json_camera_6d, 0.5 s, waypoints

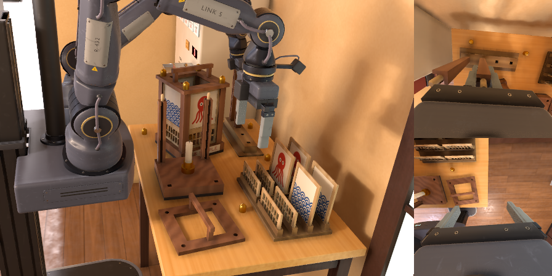R 97 -17 934, -7 89 44, 32 44 -84, 110. L 138 -206 1654, 14 86 49, 25 44 -86, 24. Base. Camera 756, 6 -89 -44
{"right": {"position": [0.097, -0.017, 0.934], "rotation": [0.944, -0.088, 0.319, 0.324, 0.440, -0.838], "gripper": 0.110}, "left": {"position": [0.138, -0.206, 1.654], "rotation": [0.958, -0.241, 0.153, 0.249, 0.444, -0.861], "gripper": 0.024}, "base": [0.000, 0.000, 0.000]}

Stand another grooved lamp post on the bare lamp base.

{"right": {"position": [0.097, -0.018, 0.933], "rotation": [0.944, -0.088, 0.319, 0.324, 0.439, -0.838], "gripper": 0.110}, "left": {"position": [0.144, -0.228, 1.598], "rotation": [0.977, -0.201, 0.069, 0.154, 0.445, -0.882], "gripper": 0.000}, "base": [0.000, 0.000, 0.000]}
